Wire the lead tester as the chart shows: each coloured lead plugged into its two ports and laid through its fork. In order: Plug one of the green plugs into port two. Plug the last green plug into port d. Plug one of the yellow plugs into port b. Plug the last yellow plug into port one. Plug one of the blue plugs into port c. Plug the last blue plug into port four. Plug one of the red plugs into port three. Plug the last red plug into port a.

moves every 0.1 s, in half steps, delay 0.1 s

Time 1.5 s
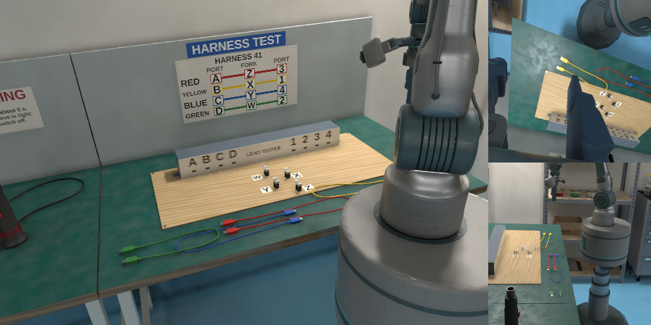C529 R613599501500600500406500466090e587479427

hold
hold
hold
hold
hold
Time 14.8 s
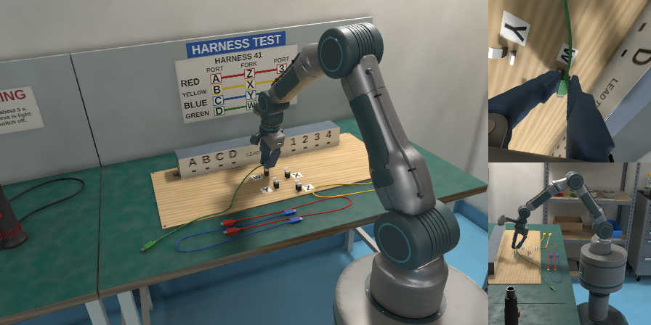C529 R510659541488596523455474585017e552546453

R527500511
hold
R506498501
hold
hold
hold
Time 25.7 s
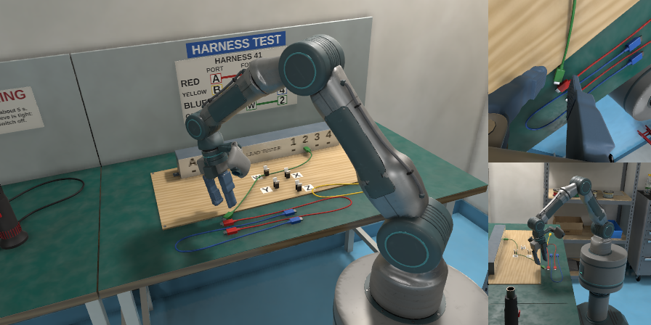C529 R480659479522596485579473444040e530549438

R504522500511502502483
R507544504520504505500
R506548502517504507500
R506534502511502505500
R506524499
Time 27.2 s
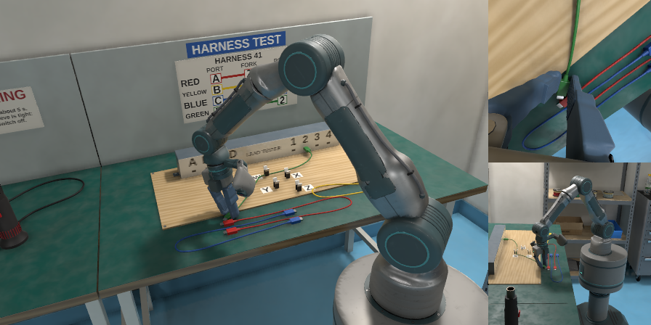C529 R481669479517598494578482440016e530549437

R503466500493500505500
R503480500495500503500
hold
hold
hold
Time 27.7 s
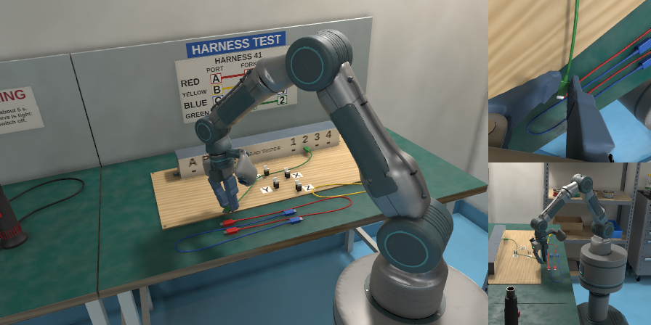C529 R481663479514598489579483441016e534546437

R484494511500522497500
R465492526498544496500
R447490541493566495500
R439488552493580496500
R434486558494588498500
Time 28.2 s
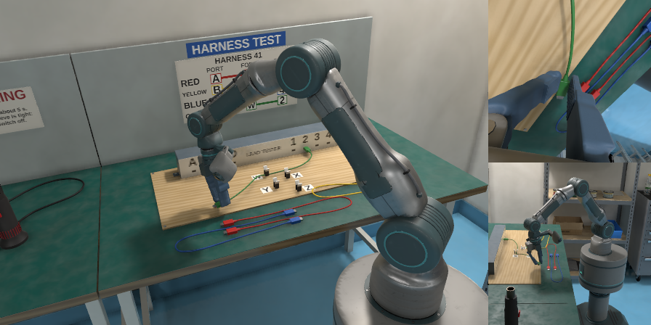C529 R473662486512598482553478418016e529551442

R434488559494588499500
R438490564496588502500
R440492569496588503500
R448494576500588504500
R458498578502588503500
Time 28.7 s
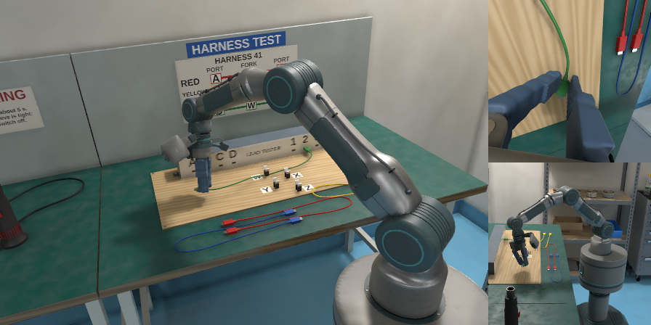C529 R455660505494596474471473408016e522567457

R484498581503588503500
R516500580503588503500
R559498575503584502500
R592498565504576502500
R609498557504562499500
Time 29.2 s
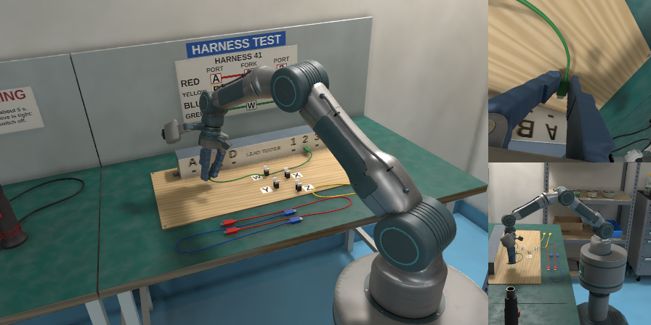C529 R462660524477596486416473453016e531564462

R607502550502550496500
R588506546504528492500
R567508543505508488500
R538512538505496489500
R514514535502496494500
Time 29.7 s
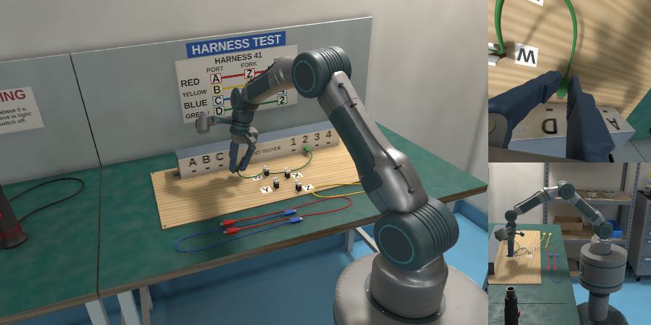C529 R482662535480598494406479473016e540560464

R501512530
R496508524502498498500
R494502518
R496500514
R500498508
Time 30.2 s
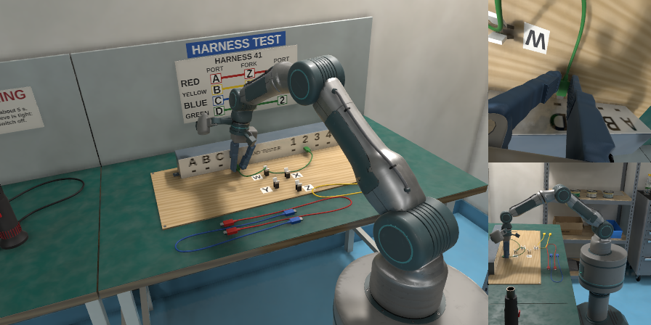C529 R481665542482598494406481471016e538566469

hold
hold
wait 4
R500496504
R498496508500502498500
R498496510
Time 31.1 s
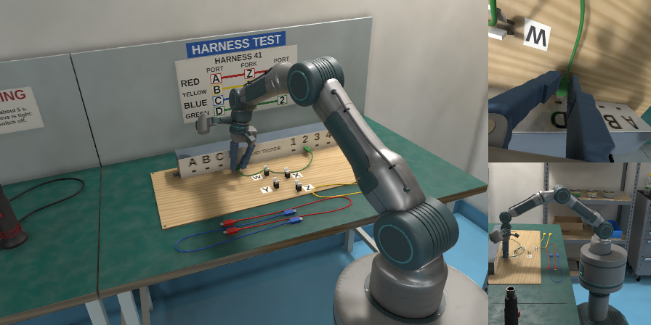C529 R481665543482598495406481471016e538567470

R498496510
R498496510
R498496512
R496496514
R496496518
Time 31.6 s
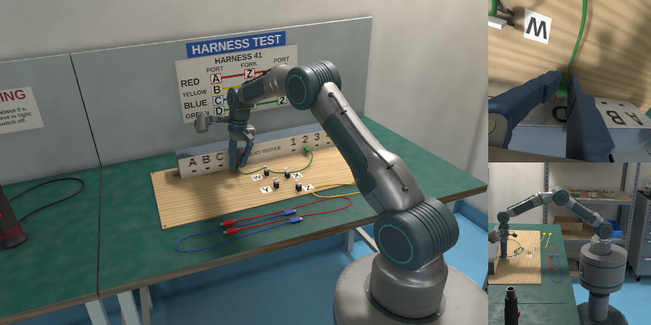C529 R480665546483598494406482472016e536570472

hold
hold
hold
R500498500
R500498498
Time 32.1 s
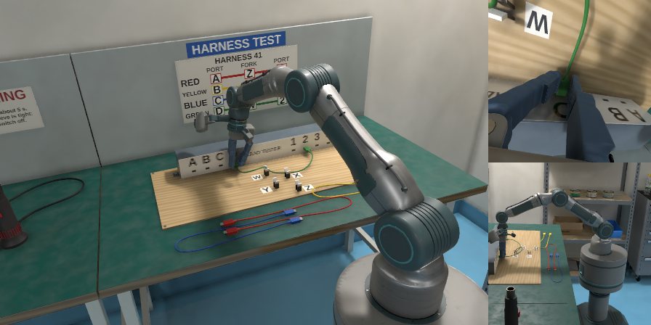C529 R480665547483598494406482472016e536572473

hold
R502498498
hold
hold
R504498490
R506498482
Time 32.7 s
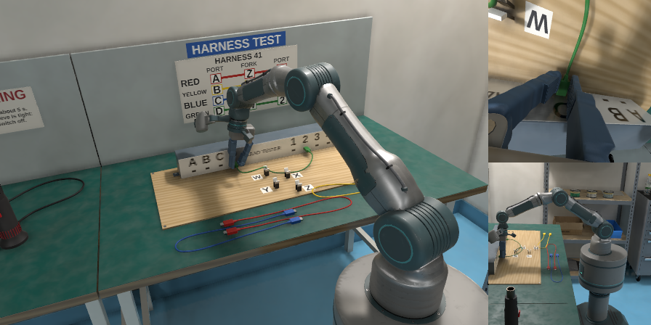C529 R480665547483598495406482471016e536571472

R506498472
R500496466498496500500
R485496466502480502500
R467496465502462502500
R453496457504444504500
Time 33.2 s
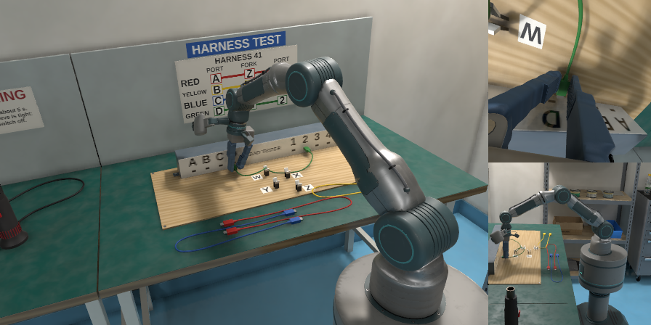C529 R478665541482598494409481462016e536567469

R446496452505432507500
R445498449508420510500
R444500449508414512500
R443502451508416515500
R446502455505424516500
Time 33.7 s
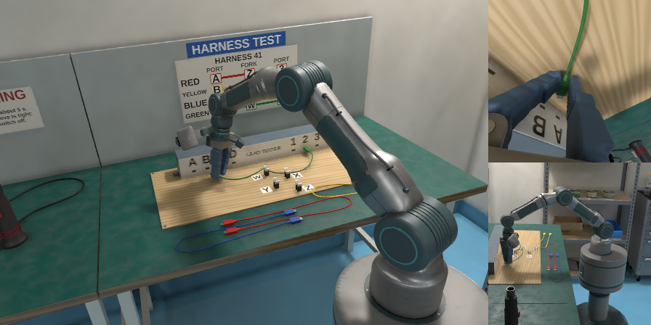C529 R463665529481598489454481413016e530568465

R448504458503434517500
R454504463503442516500
R462504470500456514500
R473500478500470512500
R487498489499484507500
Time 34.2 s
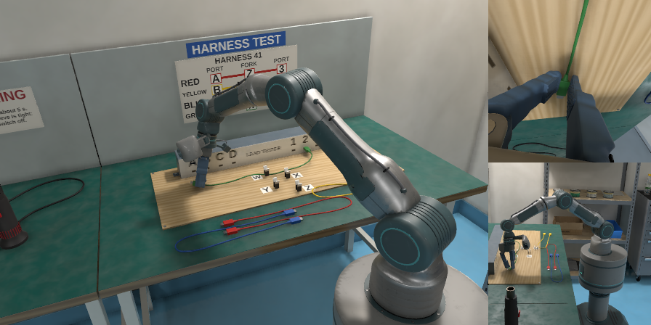C529 R451667520477595480506481402016e524572464

hold
R502498499
hold
hold
hold
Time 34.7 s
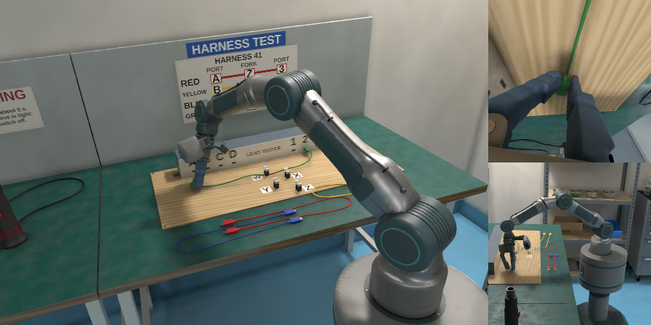C529 R450667519475595479511481402016e523573464

R513496503500522500500
R521496507502546499500
R535494513502568499500
R541494517500580500500
R550496523501586501500
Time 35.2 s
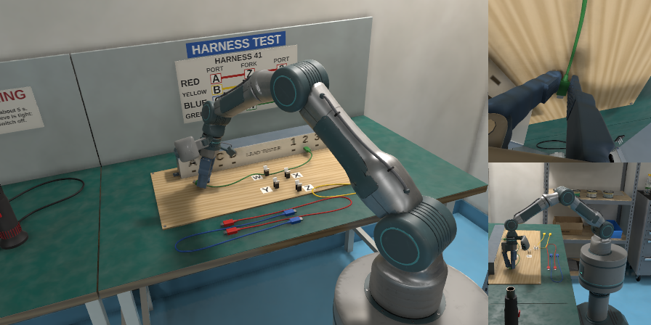C529 R454667521471595489475482405016e527567462

R558496524502586501500
R562494524503580499500
R566494525501574498500
R566496527500566498500
R567494529498558498500
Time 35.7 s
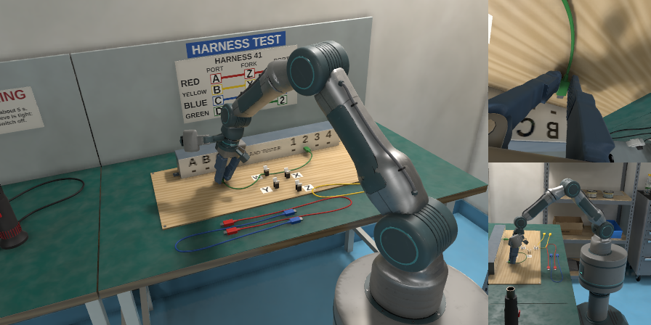C529 R469666527471595511419481445016e536555456

R564490533490540494500
R559488540483522490500
R538492543476508489500
R516494539477502490500
R500496532480498493500
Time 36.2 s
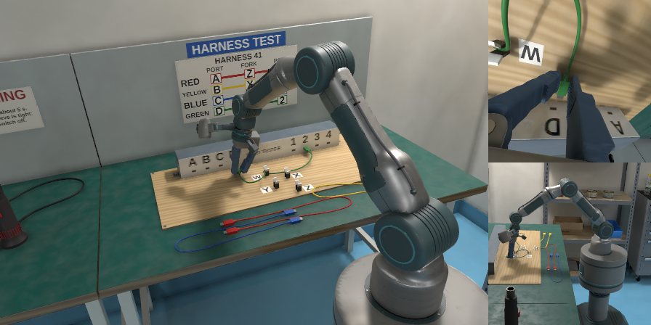C529 R482665537480598505406482470016e540557460

R495496524486498496500
R496496518490500498500
R498496514
R500498508498500500500
hold
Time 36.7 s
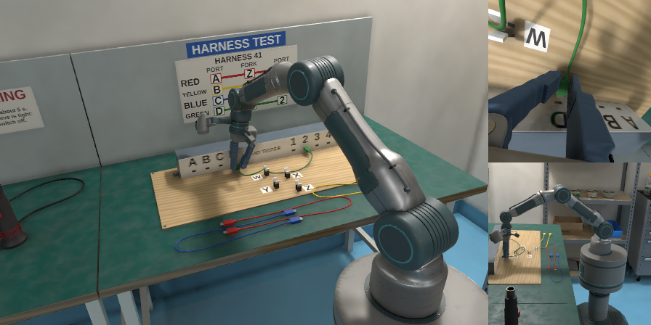C529 R481665543483598495406482471016e538566469

hold
hold
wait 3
R486496484504480502500
R469496467506460504500
R455496453508444504500
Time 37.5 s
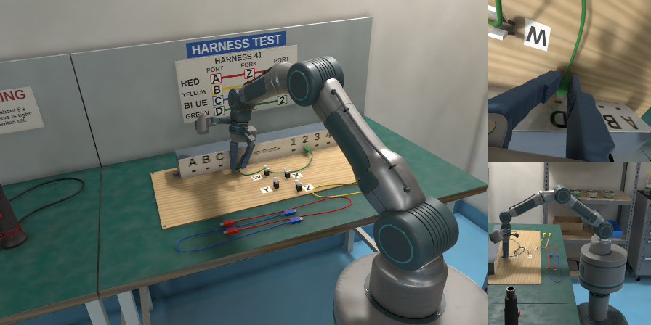C529 R480665542482598495407482467016e537567469

R449498448507434507500
R449500448508426510500
R450500450507422511500
R452500453505420512500
R455502457505420511500
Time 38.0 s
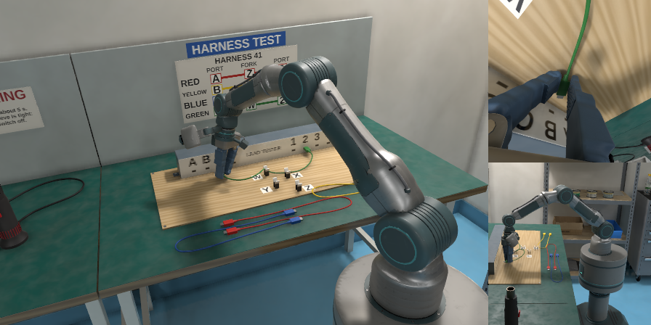C529 R467665530480598491444481419016e532566464

R455504460503422511500
R459504464501428510500
R465502468499436510500
R470502472498446510500
R479500478498460507500
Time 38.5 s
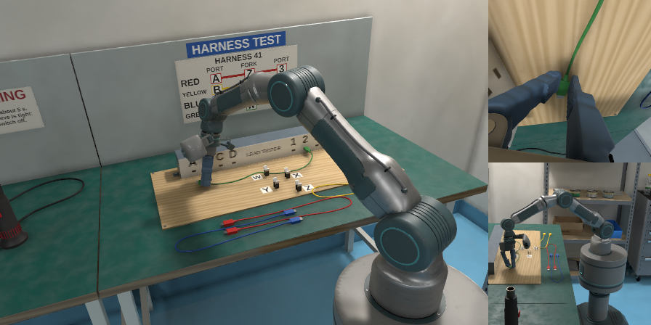C529 R455667520481596481509482402016e525571464

R485500486497472505500
R494498491499486502500
R499496496
hold
hold
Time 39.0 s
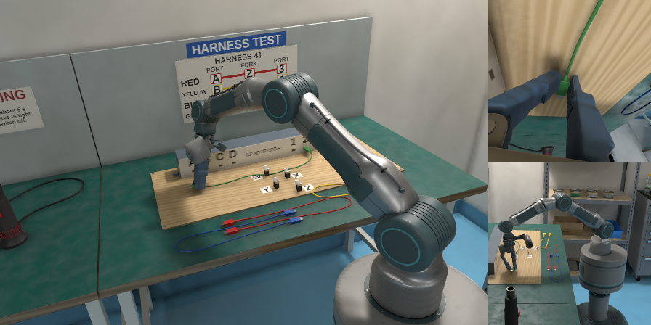C529 R452667517482595475531481407016e522575465

hold
R520498506
R539498510502498498500
R548496514
R548496513501498496500
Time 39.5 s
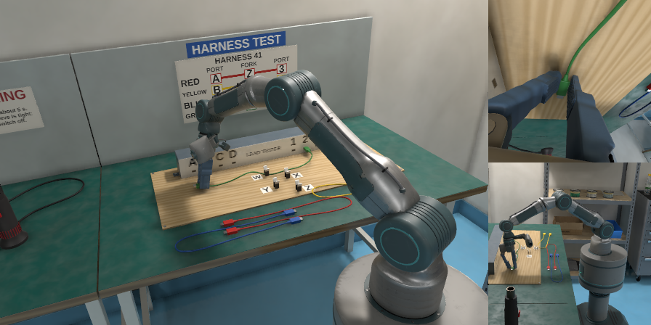C529 R456667519483596476531482407016e524573465

R547498511501498496500
R547498512501498496500
R547496512501498496500
R547496513
R546498511501498496500
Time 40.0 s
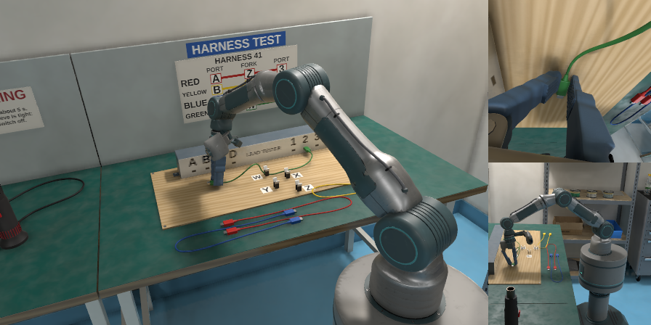C529 R468667522487596476532481407016e529570466

R546496512501498496500
R544496510501498496500
R539496509
R525498505
hold
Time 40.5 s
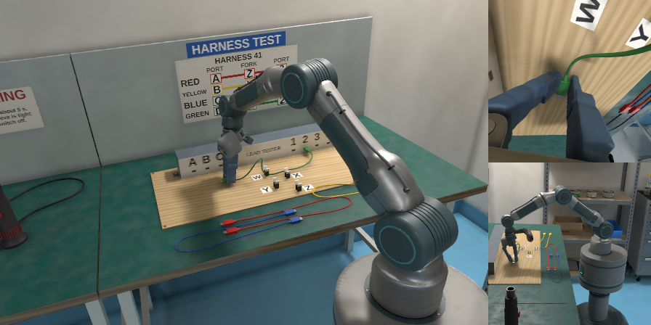C529 R478667525489597477533481407016e533567467

R502498500
hold
hold
R498496500500524500500
R494494501500550500500
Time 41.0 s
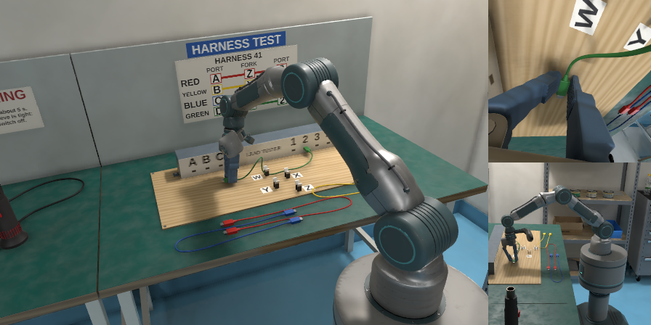C529 R478667525489597477532481407016e534567467

R488494504500574500500
R487494506501586502500
R489494509501592502500
R496492512502592499500
R511490520500592497500
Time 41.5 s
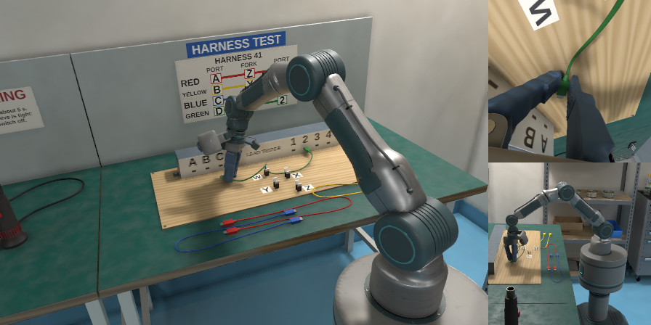C529 R475667527477597489462481409016e537562464

R525490527498592496500
R535490531496584495500
R535490532496572494500
R525492534493552494500
R512496536491534495500
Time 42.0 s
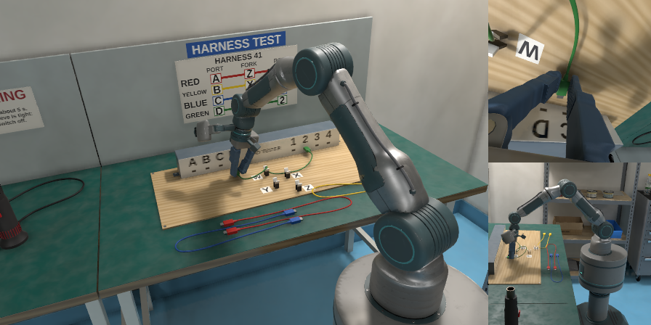C529 R482665535479598502411482459016e540558461

R501498534488516493500
R496498528488506496500
R494496522492500498500
R496496516496500500500
R500496508498500500500
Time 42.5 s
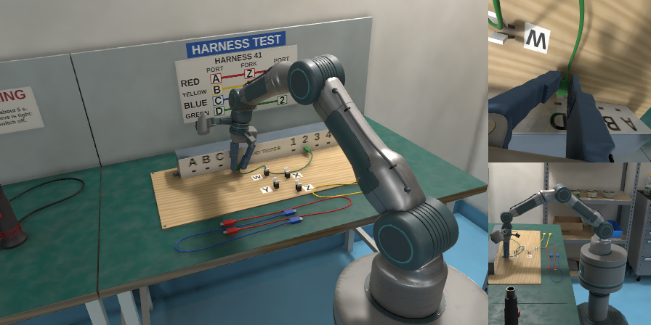C529 R481665542483598495406482470016e538566468

hold
hold
hold
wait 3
R500498504
R498496508500498502500
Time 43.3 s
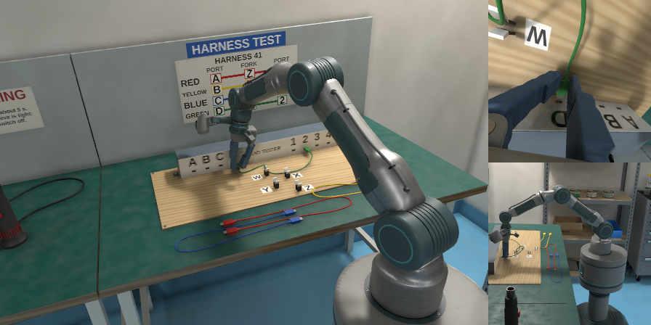C529 R481665543483598495406482471016e537567470

R496496510498498504500
R498496510
R498498510
R498496512
R496496514502500500500
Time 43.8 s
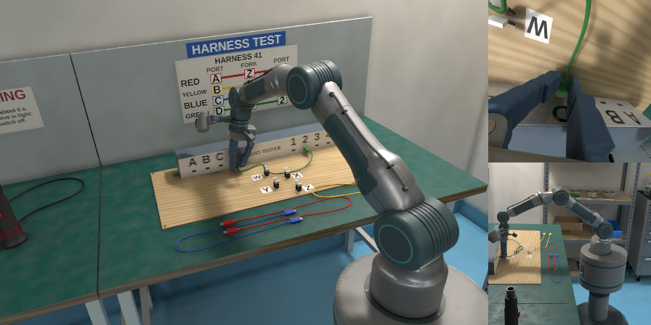C529 R480665546481598493407480470016e537570472

R496496516
R496498514
hold
hold
R500496502
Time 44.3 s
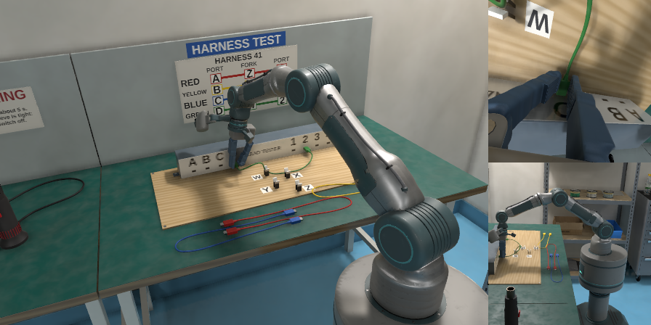C529 R480665547482598493406481470016e536572473

R500496498
hold
R502496498
hold
hold
R502496498500500500510
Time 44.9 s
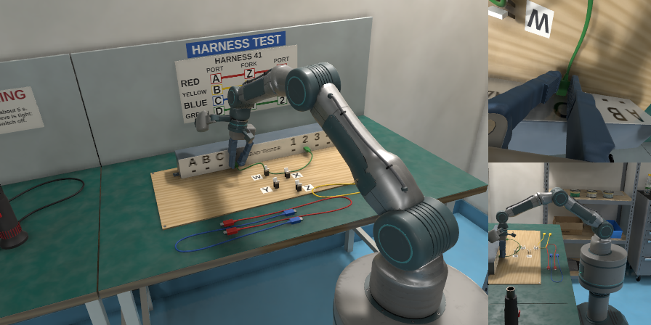C529 R480665547481598494407481470016e537571473

R502496498500500500505
hold
hold
R502498498
hold
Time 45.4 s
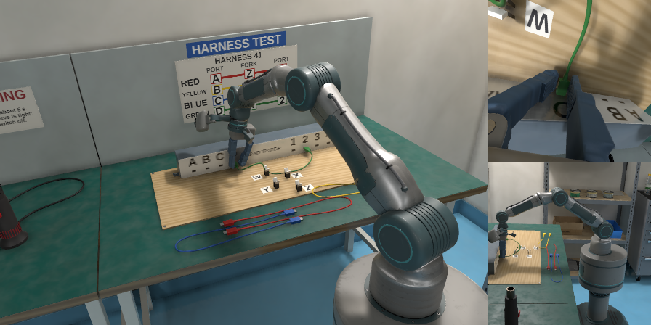C529 R480665547482598494407481470021e537571473

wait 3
R504476492
R508456486500502500500
R530440478500514502500
R560444478500528504500
R592452489500546506500
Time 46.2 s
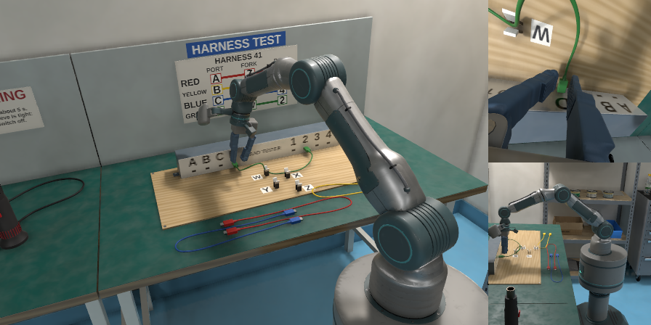C529 R483656544481598495405480476021e539566469

R611470502499560506500
R621488510498568500500
R624502512497568492500
R622514509496568484500
R622524509494568480500
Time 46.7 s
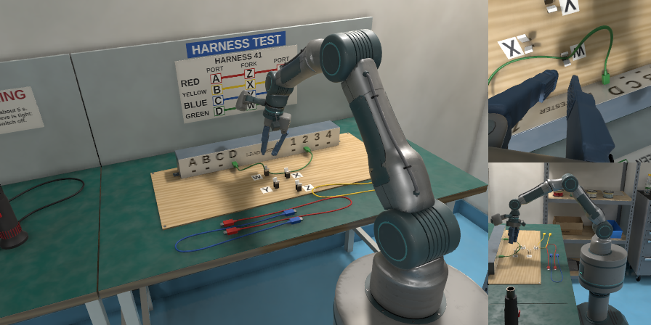C529 R512652545480598505407480530021e555551461

R616528507491564479500
R607530506489558478500
R588532506487548482500
R565534503490536488500
R537538501495520493500
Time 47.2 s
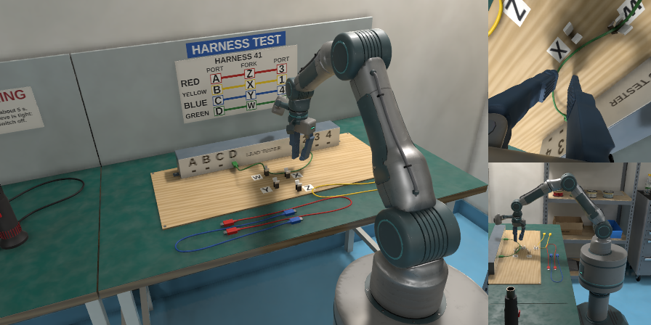C529 R539660547498600501432497574021e561551463

R514538499
R501532498
R498524499
hold
R501502496
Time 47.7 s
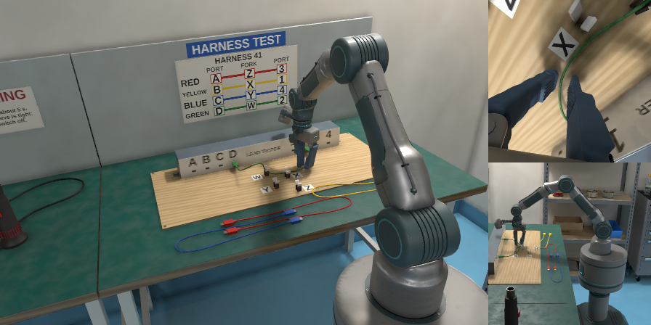C529 R542669547500600500437500577021e562555468

R509498486
R519498477
R524496471
R526496469
R523498469
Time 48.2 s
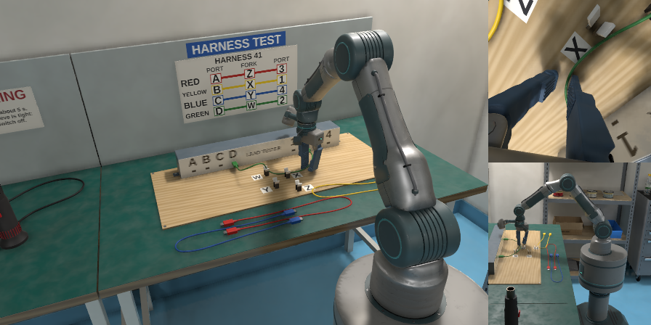C529 R546669543500600500436499577021e563552465

R524498471
R525498469
R525496469
R523498469498500499500
R520498472
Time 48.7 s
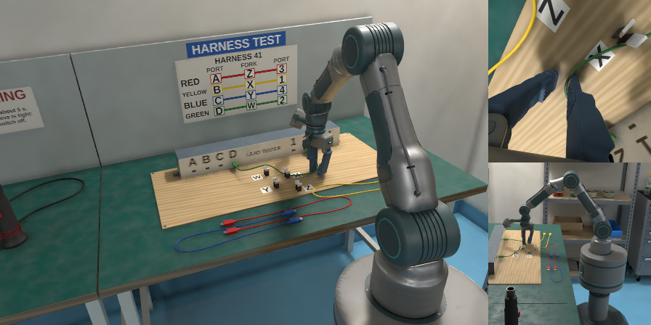C529 R552669535500600501436499577021e566548460

R512498482
R505492491
R500468497
R498442499
R497434500
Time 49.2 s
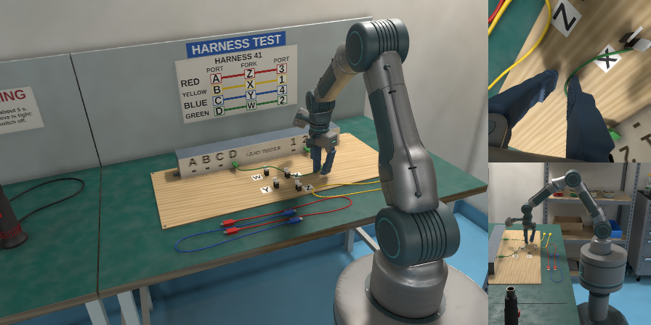C529 R554665533500600500436500577021e568546457

R497448500
R498470499
hold
hold
hold
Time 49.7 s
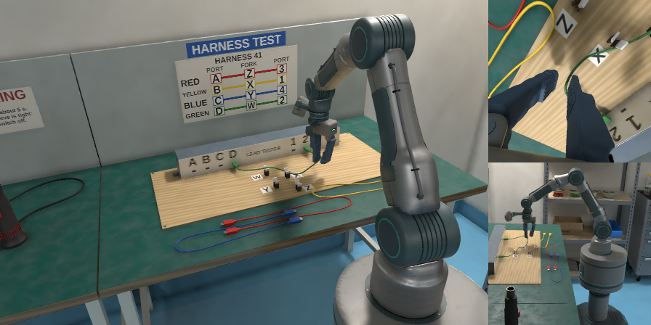C529 R553657533500600500436500577021e569543453

R481496494500476500479
R461494493500448500500
R443492490500426500500
R437490487500416500500
R436490488500410500500
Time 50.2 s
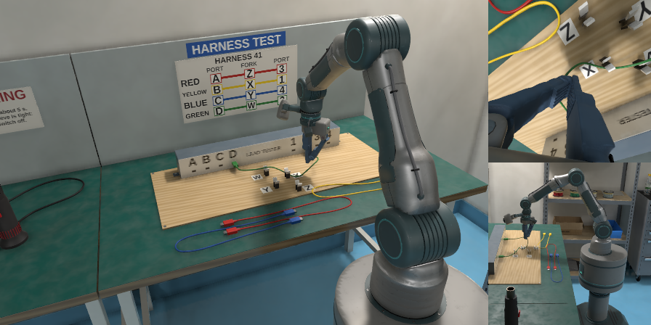C529 R545656532500600500412500547000e566543452

R435490490501410502500
R437492492500410502500
R439492489500412500500
R441492492498412500500
R440490494498410501500
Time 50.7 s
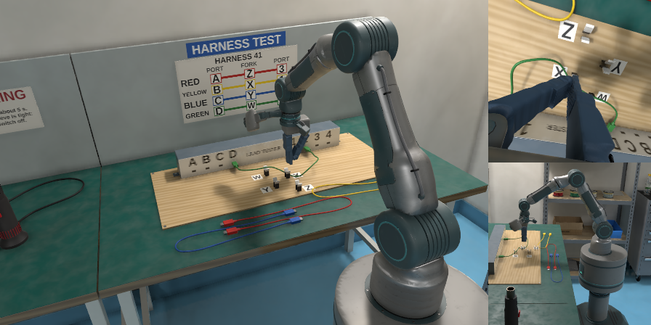C529 R529654530501600501405501468000e559544451

R441494495499410502500
R442496497499410502500
R442502500499412501500
R444506505500412500500
R448510506500418500500
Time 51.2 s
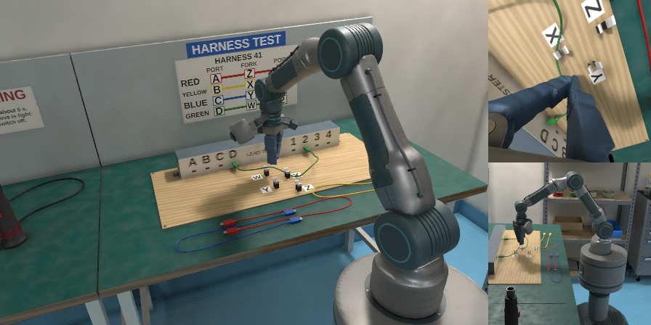C529 R513654530500600500458500409000e552547453

R455510505500428500500
R464508505500444502500
R474506504500460502500
R486506502500476500500
R494508501500488500500
